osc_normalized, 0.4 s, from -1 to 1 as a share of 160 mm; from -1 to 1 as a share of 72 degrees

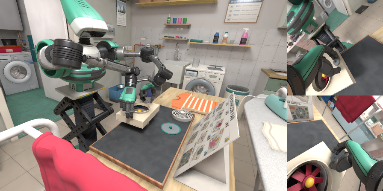R 459 -95 130, 0 0 -100, 39 -92 1, 36, tips 15 21 124, 24 72 126, 6 72 125, -10 40 64, -22 40 58. L 453 102 132, -1 0 -100, 100 -5 -1, 35, tips 15 -22 124, 24 -72 126, 7 -72 125, -10 -39 63, -21 -39 58. Base. Camera 813 -636 498, -43 82 -38, 87 48 5

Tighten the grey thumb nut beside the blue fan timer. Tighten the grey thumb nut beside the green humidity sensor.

[-0.002, 0.000, 0.029, 0.001, 0.003, 0.188, 0.25, 0.000, 0.000, 0.000, 0.000, 0.000, 0.000, 0.000, 0.000, 0.000, 0.001, -0.001, 0.006, 0.000, 0.000, 0.000, -0.006, 0.001, 0.026, 0.000, -0.007, 0.184, 0.27, 0.000, 0.000, 0.000, 0.000, 0.000, 0.000, 0.000, 0.000, 0.000, 0.002, -0.003, 0.007, -0.001, 0.002, 0.006, 0.000, 0.000, 0.000]
